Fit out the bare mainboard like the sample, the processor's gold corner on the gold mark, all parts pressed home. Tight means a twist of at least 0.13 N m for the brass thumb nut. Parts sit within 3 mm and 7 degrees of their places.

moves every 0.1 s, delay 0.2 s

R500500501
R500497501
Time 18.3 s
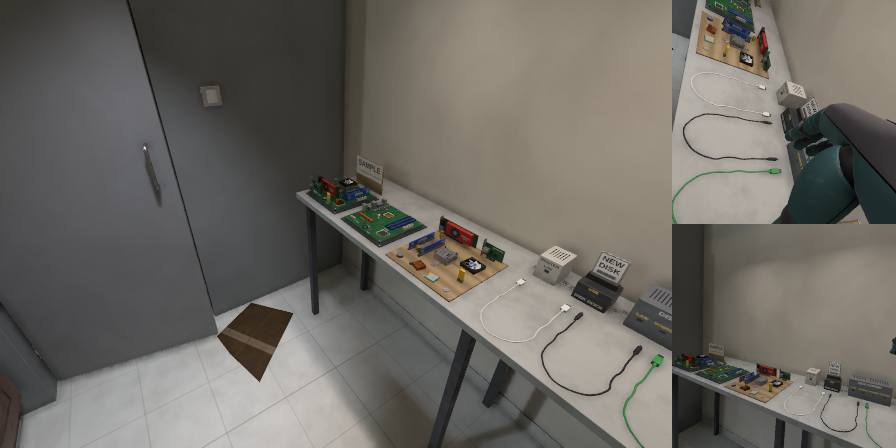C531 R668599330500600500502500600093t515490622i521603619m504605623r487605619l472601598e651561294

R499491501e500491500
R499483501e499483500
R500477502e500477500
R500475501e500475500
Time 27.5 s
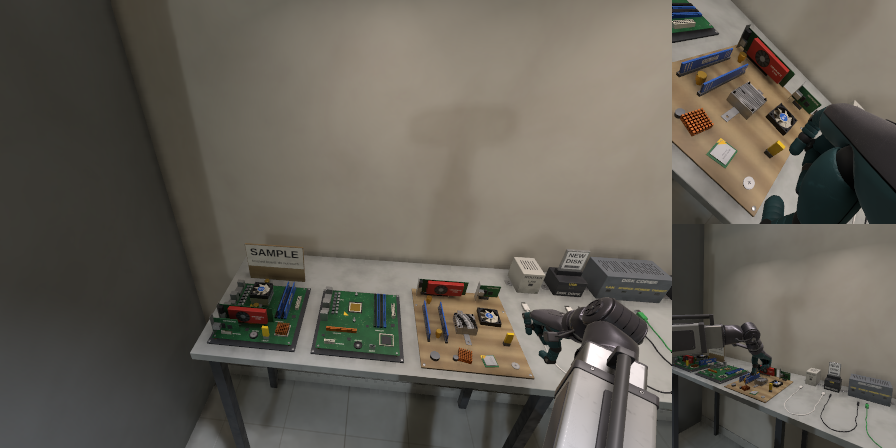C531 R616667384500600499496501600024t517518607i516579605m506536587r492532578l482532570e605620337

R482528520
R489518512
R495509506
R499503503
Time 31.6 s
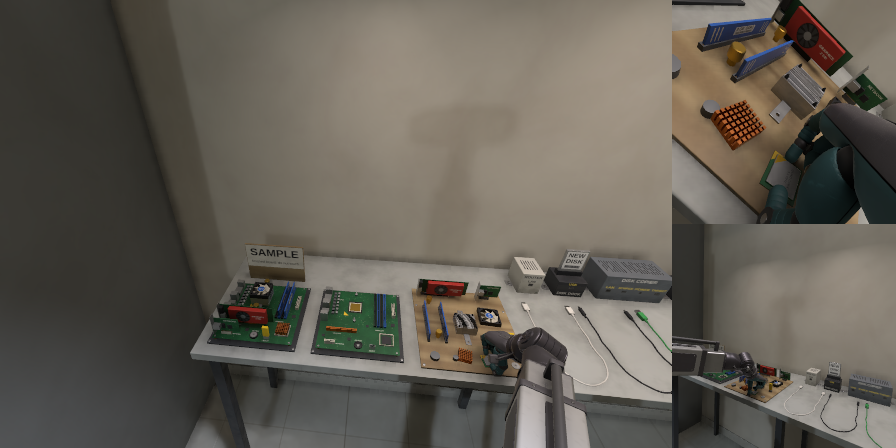C531 R605696394500600500497500600009t518526604i518568605m506532575r492529568l483531559e598642344

hold
R500497500m500500498r500500497
R499492501
R494485504500497500500t500504499i500496499
R486480508500493500500
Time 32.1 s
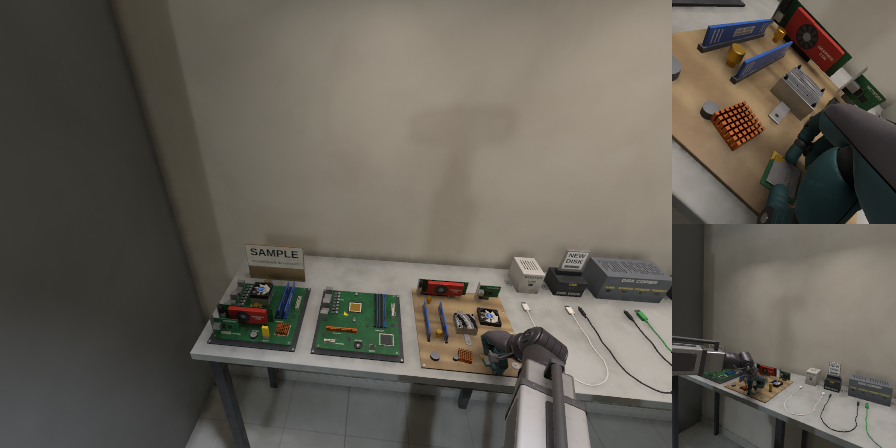C531 R605694394500600500497500600007t518527604i518566604m506532573r492529566l483531558e598641344

R476482514500489500500
R467485519500485500500t500504498i501495498
R463490521500482500500
R463493521500482500500
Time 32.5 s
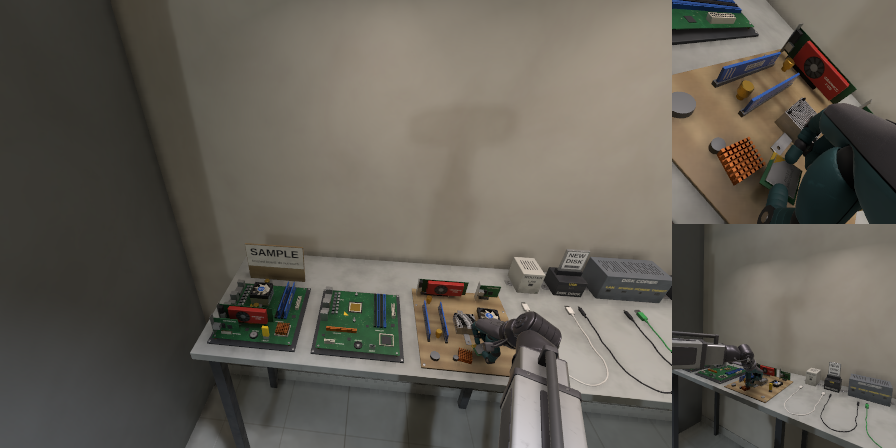C531 R594686399500600500481500598007t518528604i518566605m506532573r492529566l483531558e593634350

R463495521500482501500
R462497521500482501500
R462498521500482501500
R463499520500482501500
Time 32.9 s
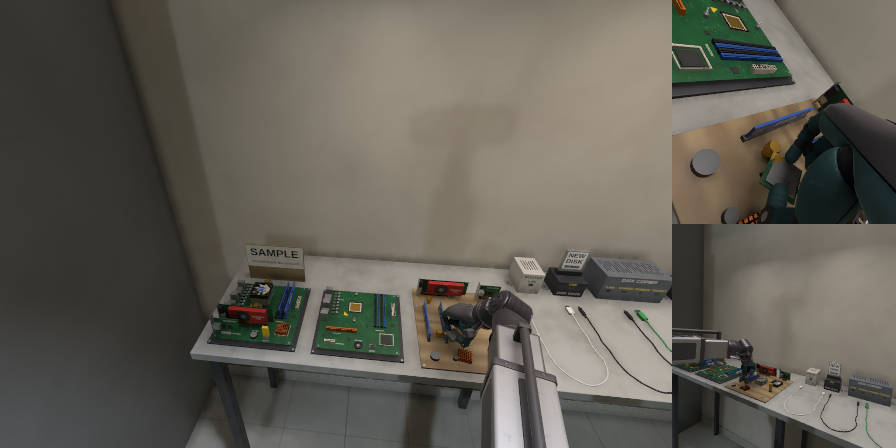C531 R575684409500600500451500587007t518528604i518567605m506532573r492529566l483531558e585632361

R463499520500482501500
R464500521500483501500
R463501521501482501500
R463501521501482500500
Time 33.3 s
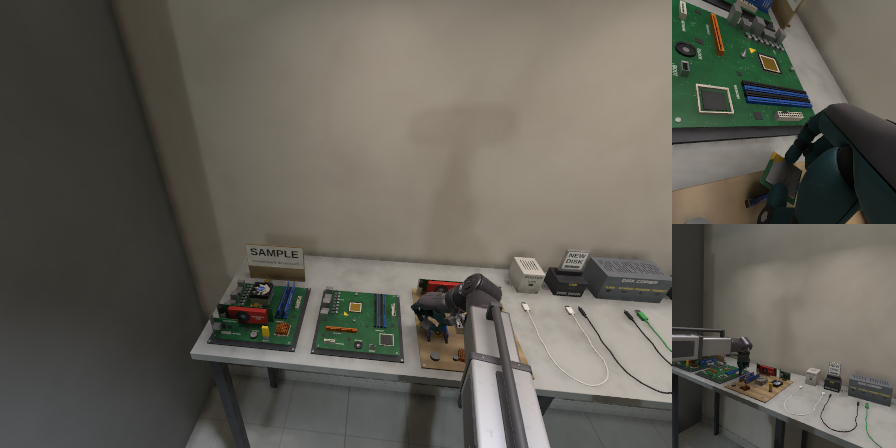C531 R560684417500600499432501573007t518528604i518567605m506532573r492529566l483531558e577632375

R463502521500483500500
R463502520500483501500
R463503520500482501500
R463504521500482501500
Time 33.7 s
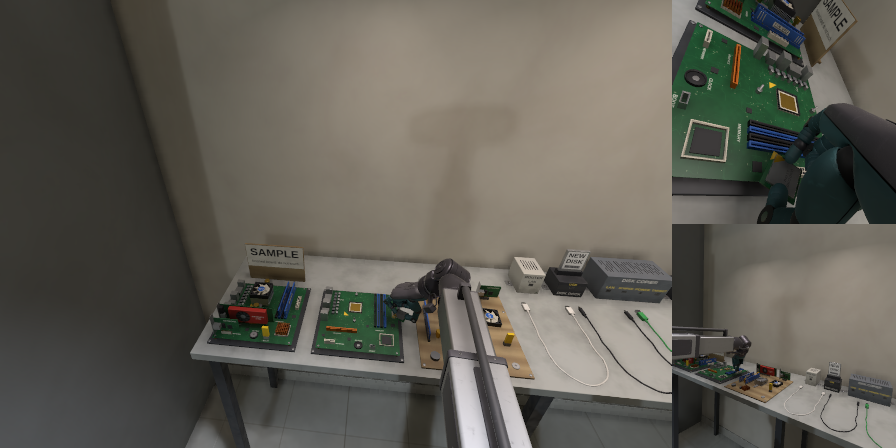C531 R543684425500600500414500552007t518528604i518567605m506532573r492529566l483531558e566633389

R463504521500483501500
R464505520500483501500
R466506519500483501500
R469507517501485500500
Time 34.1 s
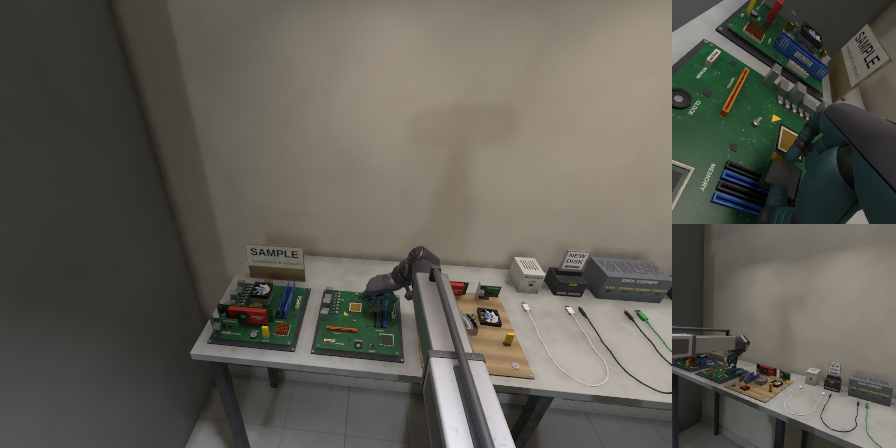C531 R526686434500600500404500526007t518528604i518567605m506532573r492529566l483531558e554634405

R477507513501489500500
R487506508500494501500
R495503504500497501500
R499501501
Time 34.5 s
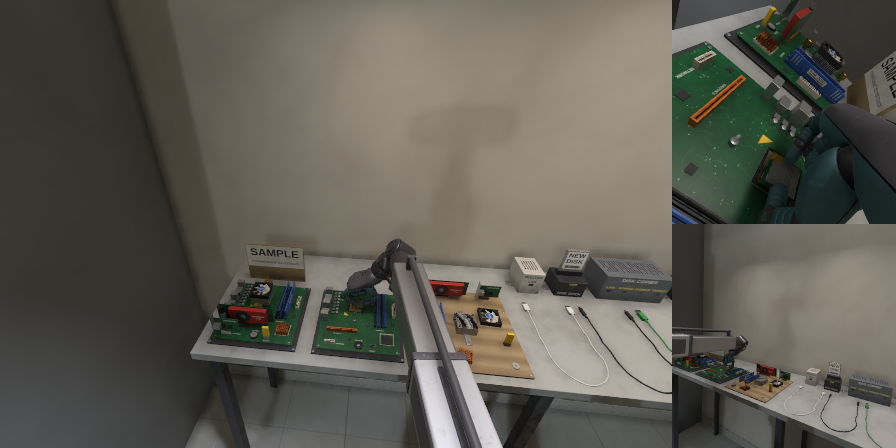C531 R516690440500600500400500509007t518528604i518567605m506532573r492529566l483531558e545637416

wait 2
R501499500
hold
R502499500
hold
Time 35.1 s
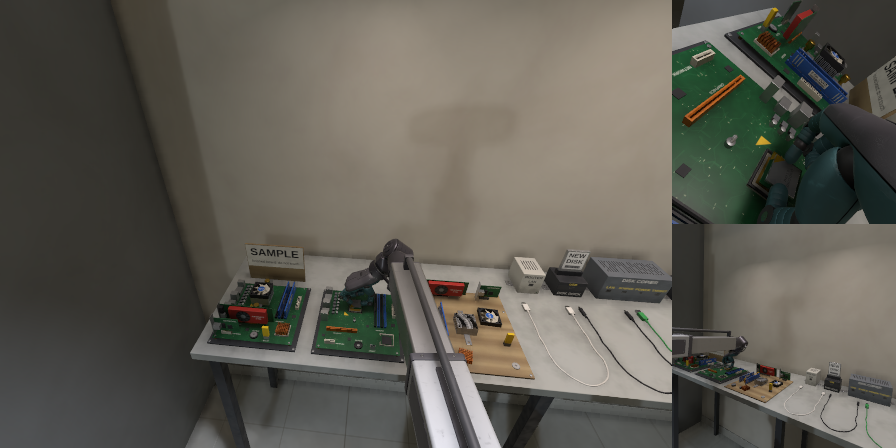C531 R515690440500600500400500508007t518528604i518567605m506532573r492529566l483531558e545638416

hold
hold
R500501500500501500500
R499503499500502500500
R499504499
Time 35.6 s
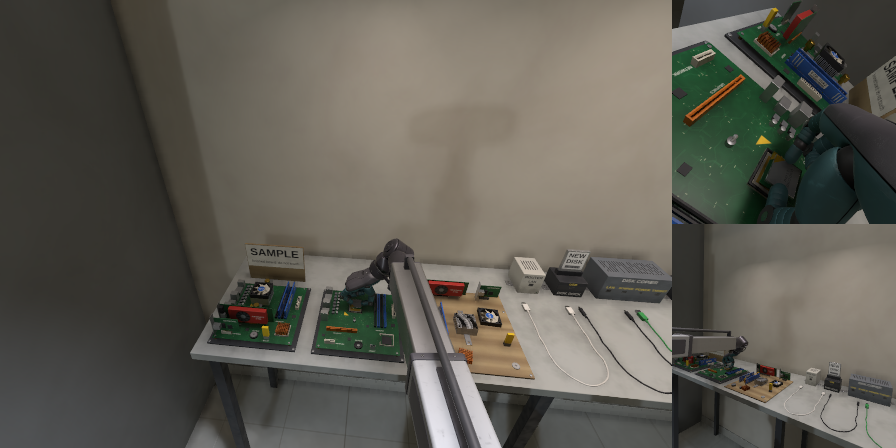C531 R515690440500600500400500509007t518528604i518567605m506532573r492529566l483531558e545638416

R500503500
R501503501
R501503500
R501504500
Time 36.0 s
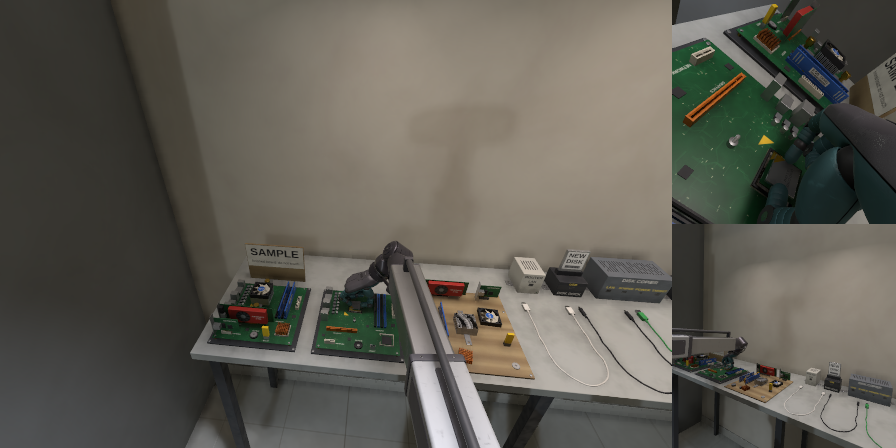C531 R515692440500600500400500510007t518528604i518567605m506532573r492529566l483531558e545639415

R501503500
R501502500
hold
hold
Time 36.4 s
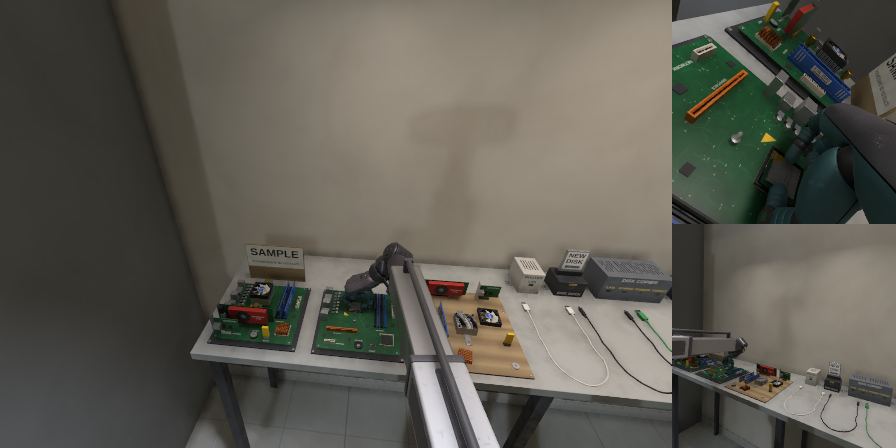C531 R515693439500600500400500510007t518528604i518567605m506532573r492529566l483531558e545640415

Rt499502499i500497499r500500499
R501500500t500500501i500500499r500500501
Rt500499500i500501500r499500500
Rr500500499
Rt500498500i500502501r500500499
Rt500498500
Rt499495500i499506500m500500501r500500501
Ri499507500m500501507r500500504l500499504
Ri499504500m500502509r499501507l499500504
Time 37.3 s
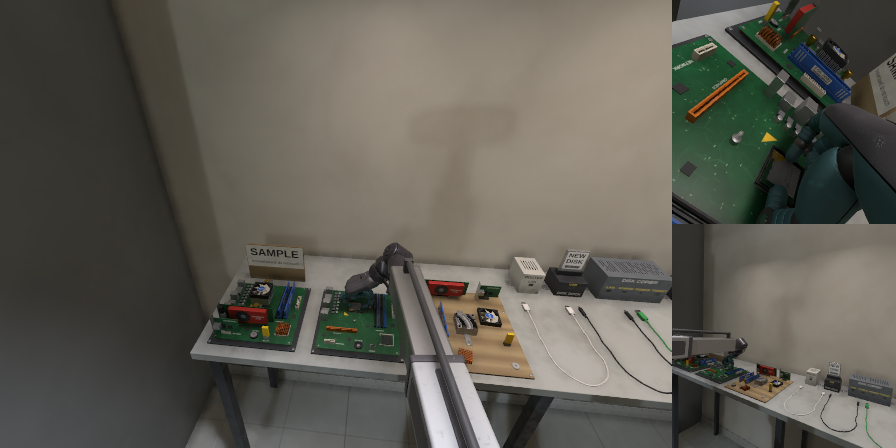C531 R515693439500600500400500510011t518525605i518570605m506532573r492529567l483531559e545640415

Rm500503509r499501506l499501508
Rm500503507r499502506l500502507
Rm500502505r500501505l500501506
R502497500500501500500r500501503l500501502
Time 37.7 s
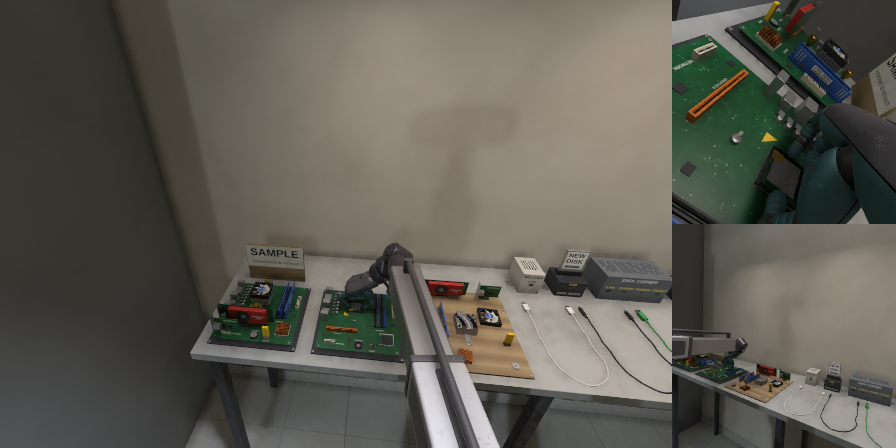C531 R515693439500600500400500510017t517522605i517574605m506535582r492530574l482531565e545640415

R504492499500502500500l500501502
R513488494500505500500l500500502
R527486487500509500500l500500502
R538487482500513500500
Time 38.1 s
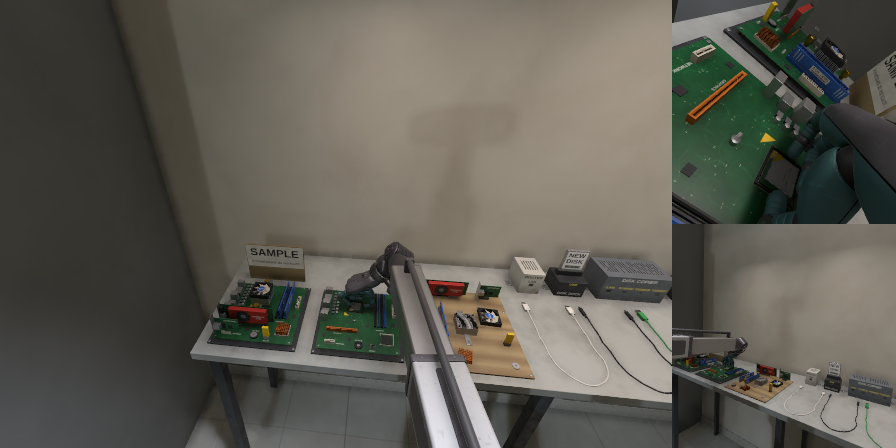C531 R517690439500600500401500512018t517522605i517574605m507536586r491531578l482533569e547637413

R544490479500515500500
R547493478500516500500
R547496478500516500500
R547497478500517500500
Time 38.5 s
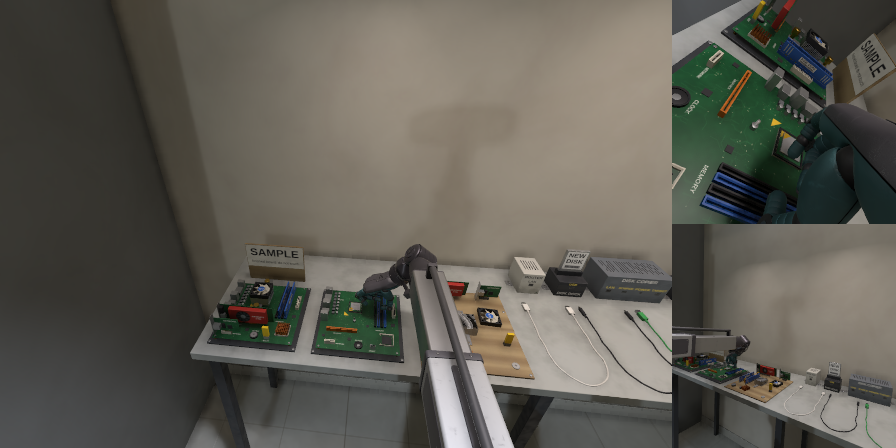C531 R536685430500600501407499536018t517522605i517574605m507536586r491531578l482532570e562633398

R547497479499517500500
R547498478499516499500
R547499478500516499500
R547500478500517500500
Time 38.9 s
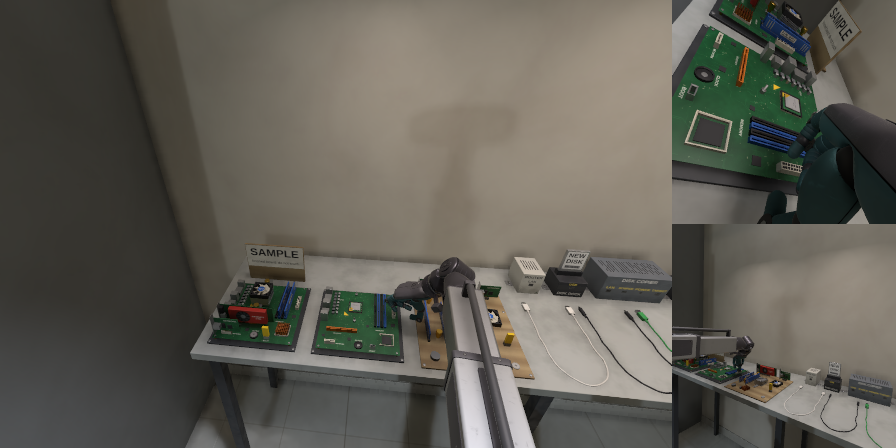C531 R555684421499600500417499556018t517522605i517574605m507536586r491531578l482532570e578632382

R547501479500517500500
R547501479499516499500
R547501478499516499500
R548502478500517499500
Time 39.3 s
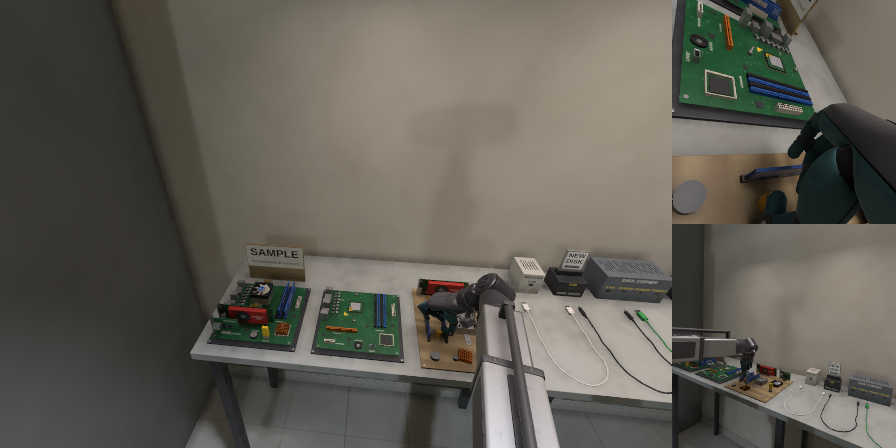C531 R576684412499600501434499575018t517522605i517574605m507536586r491531578l482532570e591632367

R547502479500517499500
R547503479499516500500
R546504479499516500500
R545504480499516499500
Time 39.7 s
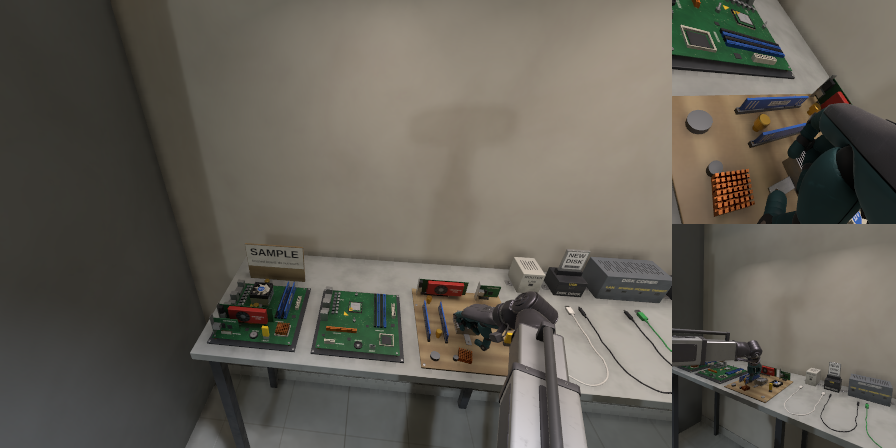C531 R597684402499600501455499590018t517522605i517574605m507536586r491531578l482532570e604633354

R543504481499515499500
R536504484499513499500
R523504490500509499500
R512503496500504499500
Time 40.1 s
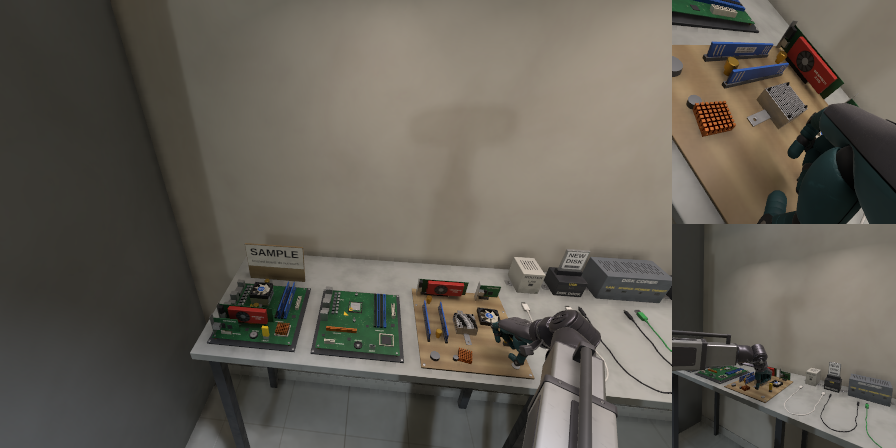C531 R619686392499600500480500598018t517522605i517574605m507536586r491531578l482532570e614634345

R505502499
hold
R499500501
hold
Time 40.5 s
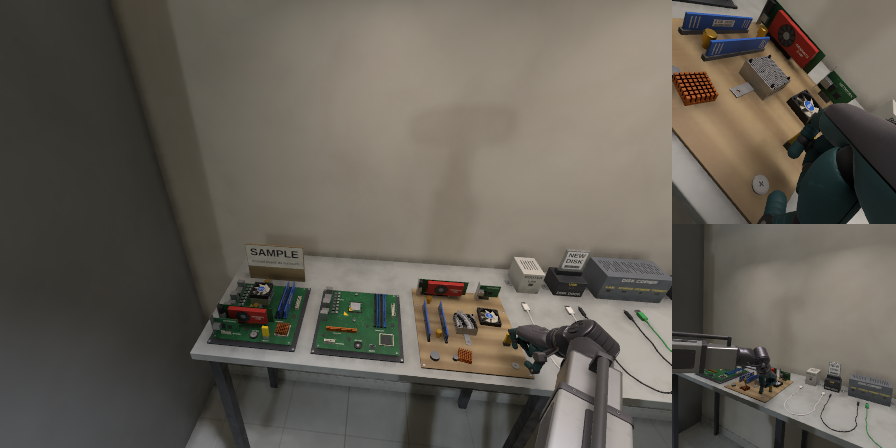C531 R622687391500600500484500599018t517522605i517574605m507536586r491531578l482532570e616635344

hold
hold
R499501501
hold
R499501501
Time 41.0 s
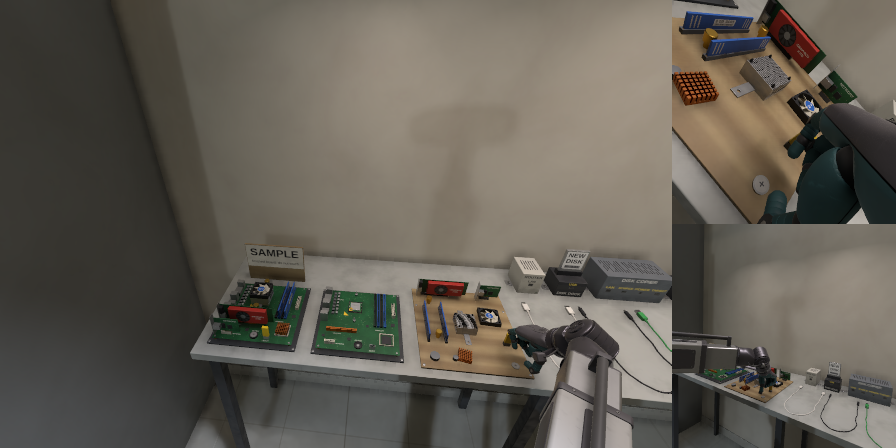C531 R622687391500600500484500599018t517522605i517574605m507536586r491531578l482532570e615635344

hold
R500500501
R500501501t500502500i500498500
R500505501t500501500i500499500
R499509500t500504499i501495499m500500499r500499498l501500499
R499512499t500502499i500497500m500500501r499500500l500500501
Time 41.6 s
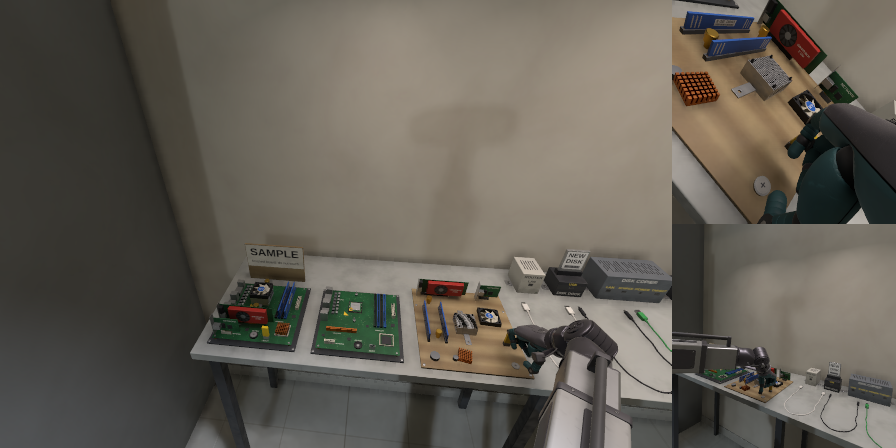C531 R622688391500600500484500599017t517523605i517573605m507536586r491531578l482532570e615636344

R499514499t500503499i500497499m499500500r500500499l501500500
R500513500t500499500i500500501m500500501r500500501l500500501
R500512501t500500501
R500509501
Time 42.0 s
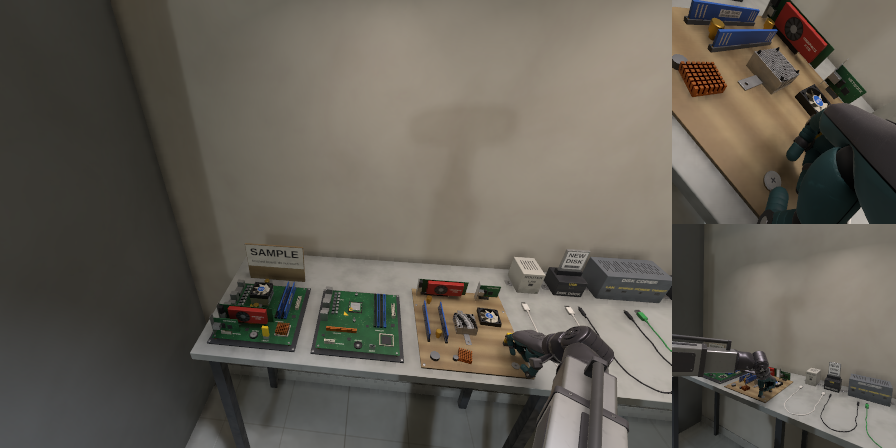C531 R621694390500600500484500599012t517525604i517570605m506536586r491531578l482532570e615640343

R500505501r500500499
Rr500500499
hold
hold
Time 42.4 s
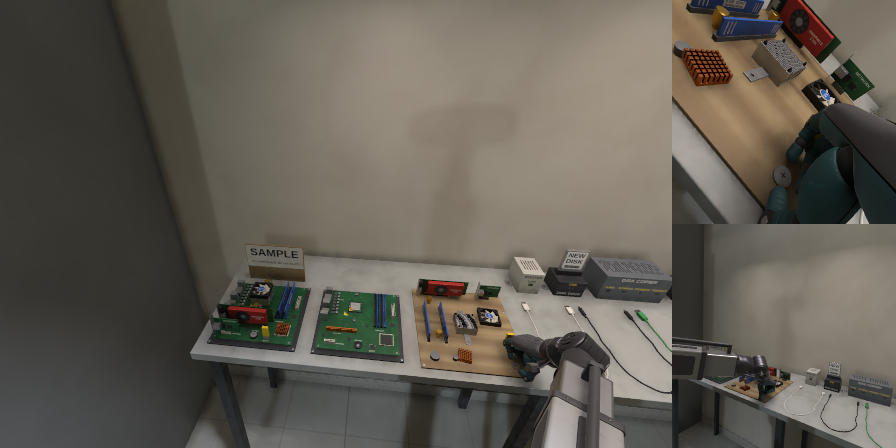C531 R621696391500600501484499599013t517525605i517570605m507536587r491531578l482532570e615642343

Rt500504500i500496500
Rt501505499i501495499
hold
R500501500i501495500
Rt500502500i500496500
Ri500496500
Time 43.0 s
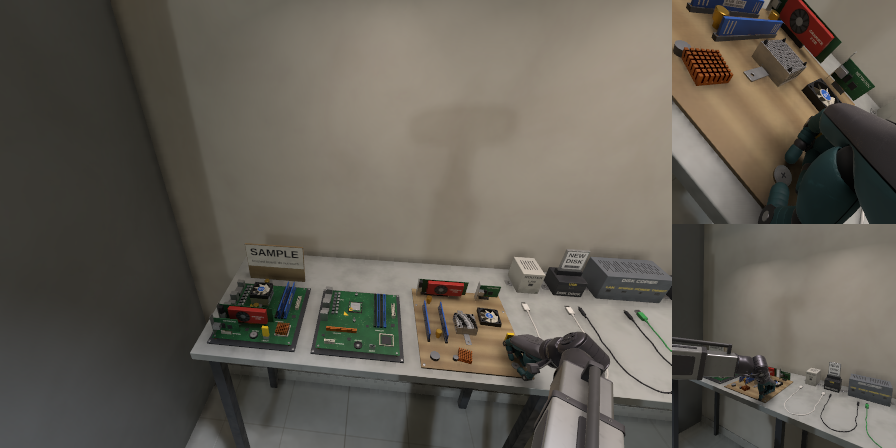C531 R621696391500600501484500599005t518530604i518565605m507536587r491531578l482532570e615642343

Rt500502500i501495499
Rt500503500i501495499
Rt500501500i500499500
R500501501t500502499i500498499m500500499r500500498l501500499
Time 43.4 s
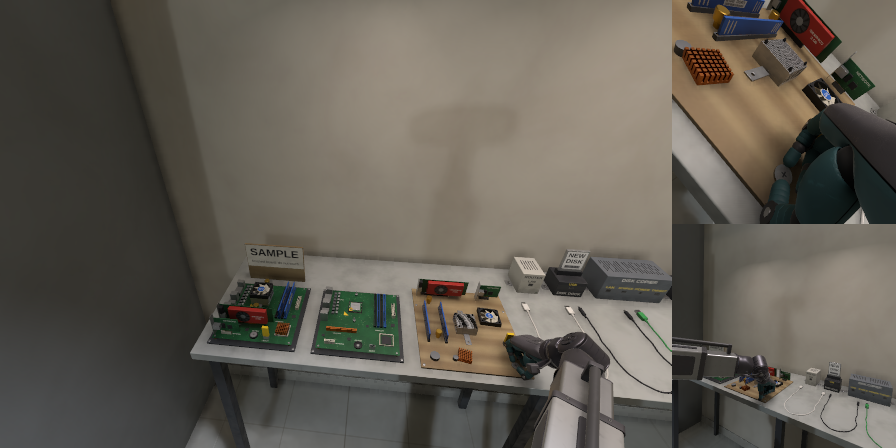C531 R621696390500600500484500599001t517532604i519560604m507536587r491531578l482532570e615642343

Rt500503498i500497498m500498496r500499496l502499496
Rr500499496
Rm500498496r500499496l502499496
Rm500498496r500499496l501499496
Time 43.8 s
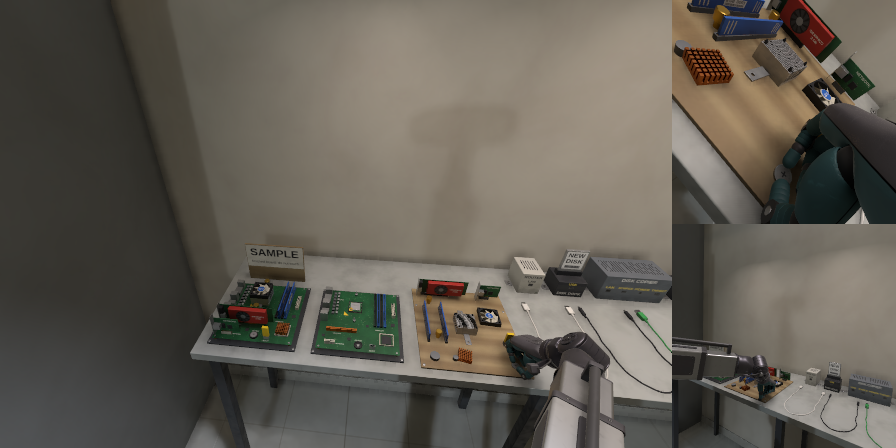C531 R621696390500600500484500599000t518533604i519560604m507535584r491531576l483531568e615642343

Rm500498496r500499496
Rm500499496r500499496l501500497
Rm500499496r500499496
R500499501
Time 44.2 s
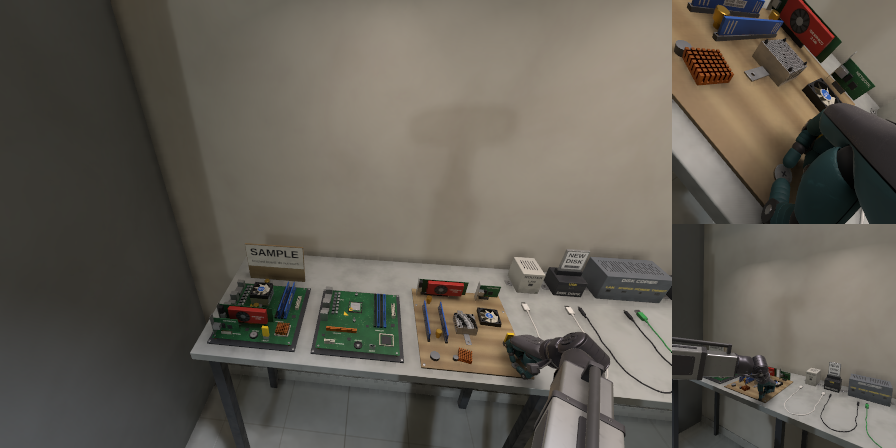C531 R621696390500600500484500599000t518533604i519561604m507532579r492529572l483530562e615642343

R500495501m500500497r500499496l500501498
R495492501
R486491503500499500500
R474491505500496500500m500500497r500500497
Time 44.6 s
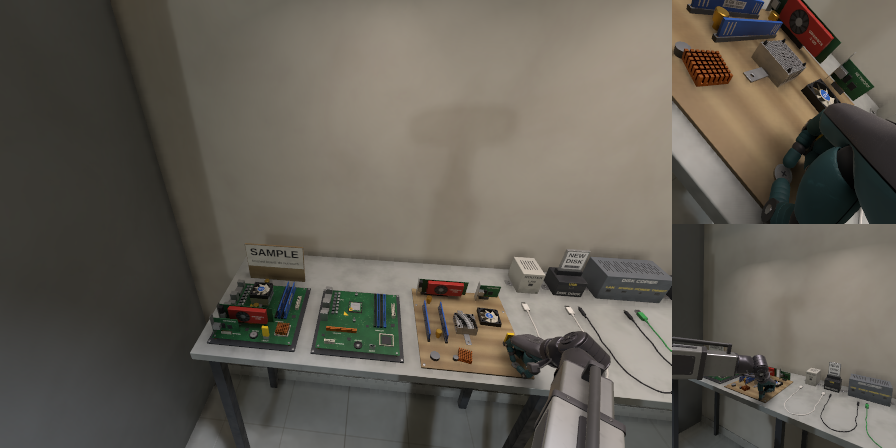C531 R620694390500600500484500599000t518533604i518561604m507532575r492528568l483531559e614641343

R462491506499494500500
R454491507500494500500
R451492508500493501500
R450494508500493501500
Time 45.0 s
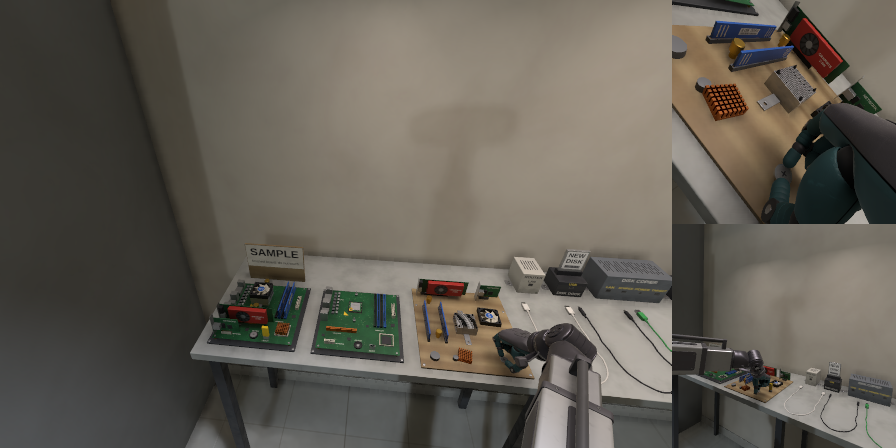C531 R605690393501600500476500597000t518533604i518561604m507532573r492528567l483531559e602637345

R450495508500493501500
R450495508500493500500
R450495508500493500500
R450496508500492501500
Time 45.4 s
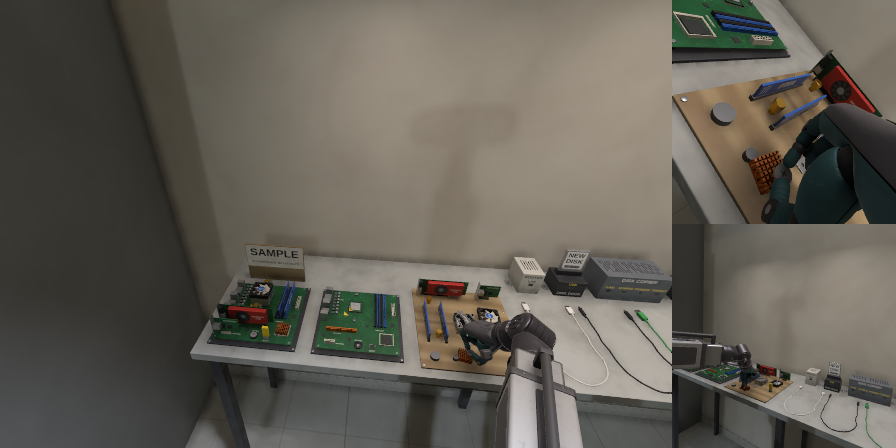C531 R585688395501600500467500594000t518533604i518561604m507532572r492528567l483531559e586635347

R450497508500492501500
R451497508500493501500
R450498508500493501500
R450499508500493501500
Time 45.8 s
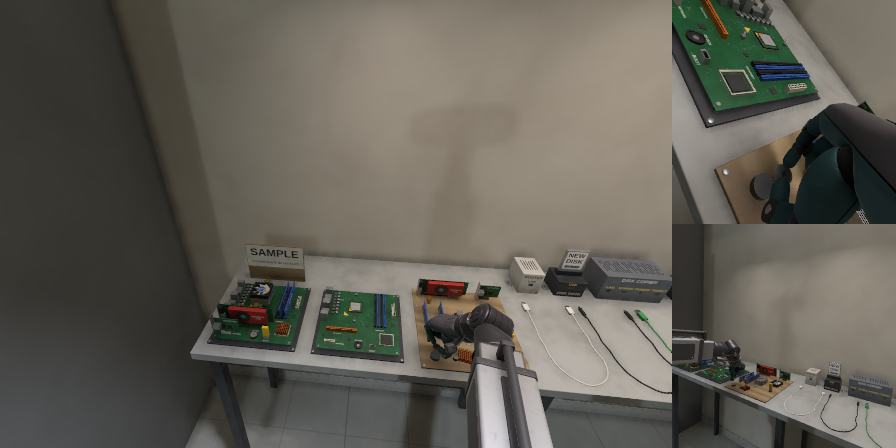C531 R563686398501600500457501590000t518533604i518561604m507532572r492528567l483531559e570633351

R450499508500493501500
R450501509500493501500
R451503509500493501500
R453505508500493501500
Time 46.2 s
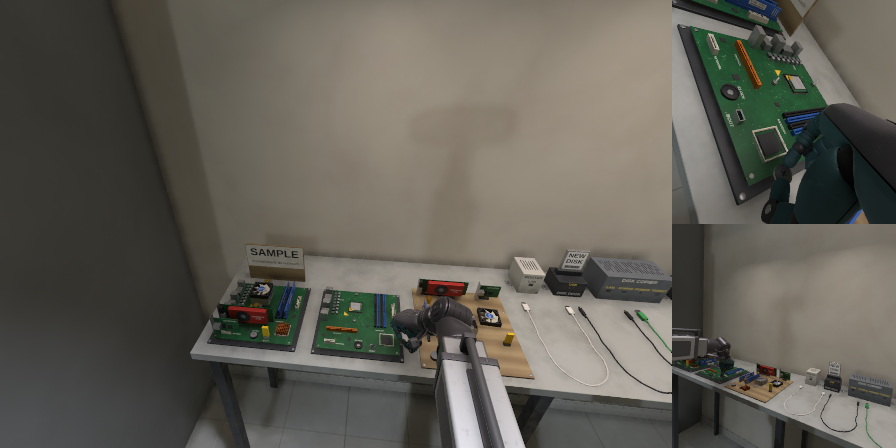C531 R540685401501600500447501585000t518533604i518561604m507532572r492528567l483531559e554633355

R456508508500493501500
R466511506500495501500
R481512504501497501500
R492509502
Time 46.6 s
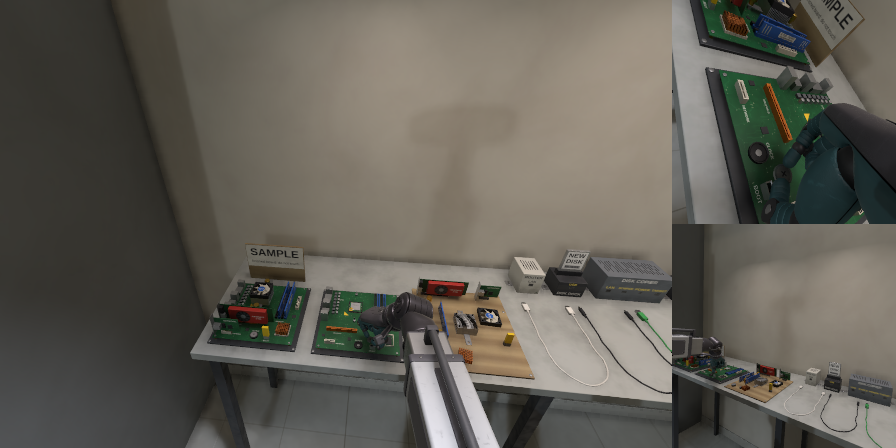C531 R518689404501600499438501579000t518533604i518561604m507532572r492528567l483531559e540636360

hold
hold
hold
hold
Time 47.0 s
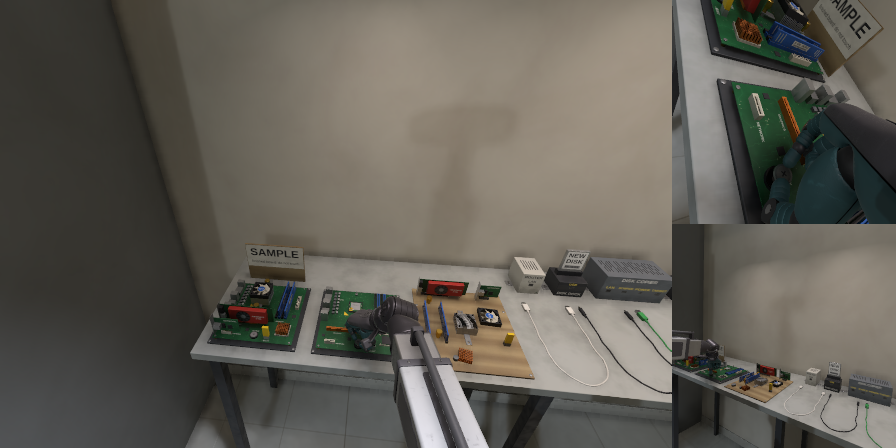C531 R516691404500600500437500578000t518533604i518561604m507532572r492528567l483531559e539638360

hold
R502500501
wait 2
R501500500
hold
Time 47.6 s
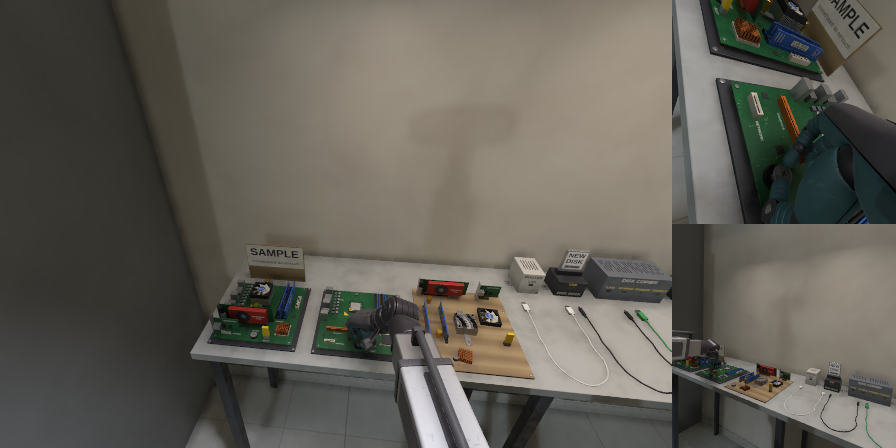C531 R516691404500600500437500578000t518533604i518561604m507532572r492528567l483531559e539638360

hold
R500501499
R499502498
R500503499499499500500
hold
R501502501500500500500
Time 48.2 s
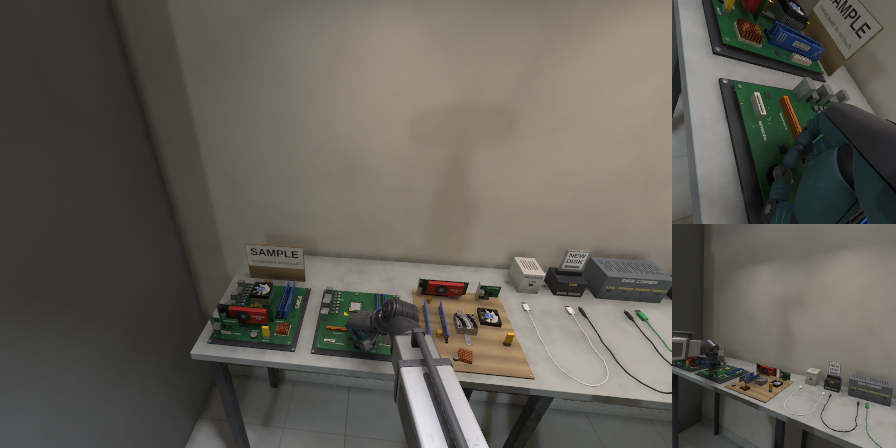C531 R516692403500600500437500578000t518533604i518561604m507532572r492528567l483531559e539638360

R500503500
R500503500t499501498i501495497r500501498
R501503501
hold
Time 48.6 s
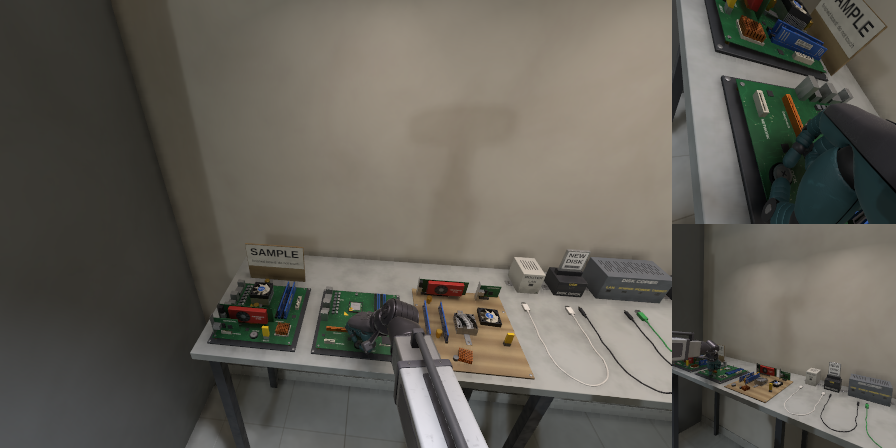C531 R516693403500600500437500578000t517533604i519561604m507532572r492529566l483531559e539639359

hold
R501501500t499501499i501497499
R501500500i500499500r500500499
R501498500t500499500i500501500r500499500l500500501
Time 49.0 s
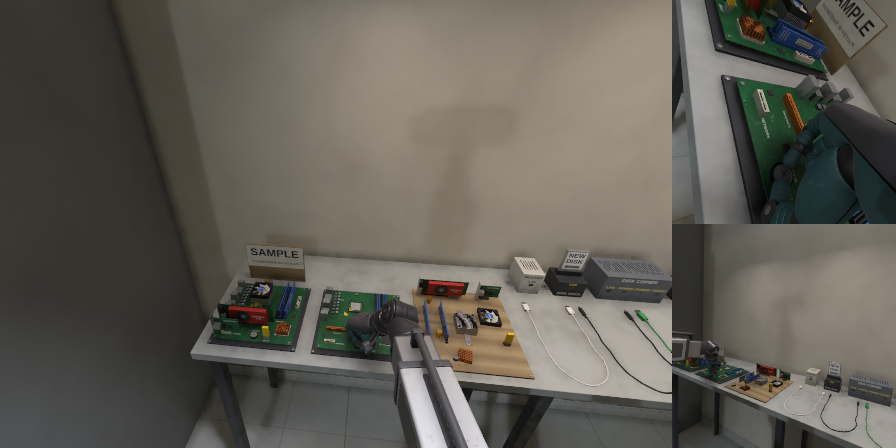C531 R516693404500600500437500578000t517532604i519561604m507532572r492529566l483531559e539639360

R501496500r499500500l500500501
Rt501498501i500501500r500500499l501500500
Rt500498500i499503500m500500502r500501501l500500502
Rt500495501i499506501m500501503r500500504l500500506
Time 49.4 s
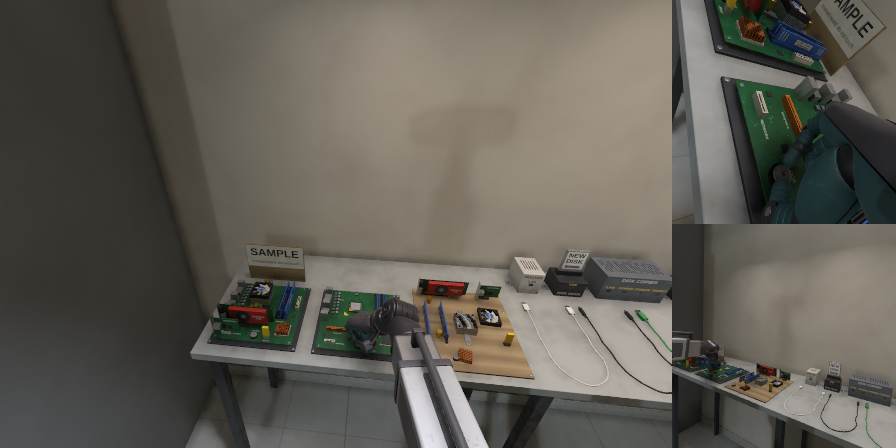C531 R516692403500600500437500578001t517531604i519562604m507532572r492529567l483531559e539638359

Rt500496500i499506501m500502509r500500505l499501505
Rm500502507r499500505l500501508
Rt500505500i500496500m499503510r499502507l500501508
Ri500496500l500501506
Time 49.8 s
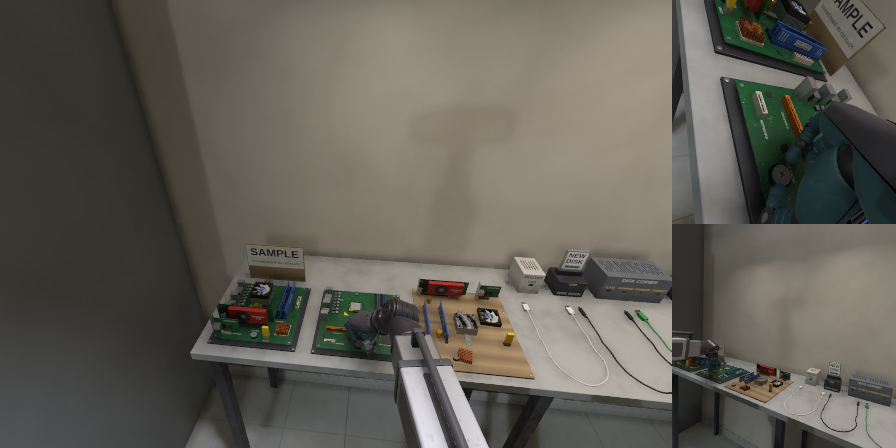C531 R516692403500600500437500578009t517527604i518568605m507534580r492529572l482532565e539638359

Ri500495500
Ri501495499m500501502
Ri501495499
Rt500502500i501495499
